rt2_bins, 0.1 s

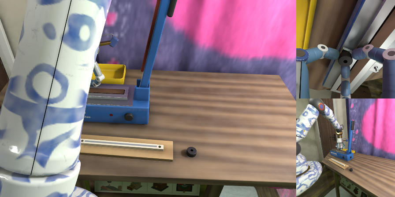R 514 106 83, 1 -1 -100, -100 -6 -1, 26, tips 0 -22 132, 18 10 132, -18 10 132. Base. Camera -34 -162 527, 75 12 -65, 18 -98 3

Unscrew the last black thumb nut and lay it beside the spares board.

0 128 128 128 128 128 84 206 128 128 128 128 128 128 128 128 128 128 128 128
